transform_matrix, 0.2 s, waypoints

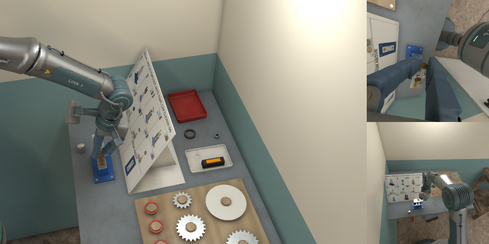R 445 259 162, -29 -10 -95, -89 -34 31, 12. Base. Camera 766 -479 1145, -6 68 -73, 99 13 4
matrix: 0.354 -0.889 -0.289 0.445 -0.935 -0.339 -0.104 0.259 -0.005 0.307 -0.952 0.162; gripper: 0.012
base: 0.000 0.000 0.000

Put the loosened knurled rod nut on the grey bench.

matrix: 0.364 -0.885 -0.289 0.461 -0.931 -0.346 -0.114 0.220 0.001 0.311 -0.950 0.127; gripper: 0.009
